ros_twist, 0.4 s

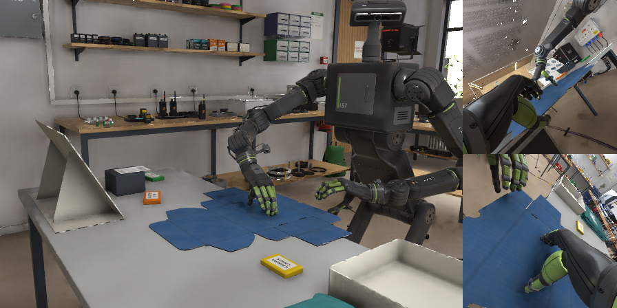R 515 -8 795, 3 3 -100, 0 100 3, 96, tips 15 -12 123, 21 106 124, 4 106 125, -13 107 122, -28 104 102. L 340 100 806, 59 -49 -64, -51 39 -77, 49, tips 15 -15 124, 21 -79 126, 4 -79 125, -12 -80 122, -27 -81 109. Base. Camera 1286 894 1202, -57 -80 -20, -81 58 1

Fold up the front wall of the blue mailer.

right_twist: {linear: {x: 0.000, y: -0.001, z: -0.001}, angular: {x: 0.00, y: 0.00, z: 0.00}}
right_gripper: {position: 0.096}
right_thumb: {thumb_x: 0.000, thumb_y: 0.000, thumb_z: 0.000}
right_index: {index_x: 0.000, index_y: 0.000, index_z: 0.000}
right_middle: {middle_x: 0.001, middle_y: 0.004, middle_z: 0.000}
right_ring: {ring_x: 0.000, ring_y: 0.000, ring_z: 0.000}
right_little: {little_x: 0.000, little_y: 0.000, little_z: 0.000}
left_twist: {linear: {x: 0.074, y: 0.003, z: -0.005}, angular: {x: 0.00, y: 0.00, z: 0.17}}
left_gripper: {position: 0.050}
left_thumb: {thumb_x: 0.000, thumb_y: 0.000, thumb_z: 0.000}
left_index: {index_x: 0.000, index_y: 0.000, index_z: 0.000}
left_middle: {middle_x: 0.000, middle_y: 0.000, middle_z: 0.000}
left_ring: {ring_x: 0.000, ring_y: 0.000, ring_z: 0.000}
left_little: {little_x: 0.000, little_y: 0.000, little_z: 0.000}
cmd_vel: {linear: {x: 0.000, y: 0.000}, angular: {z: 0.000}}
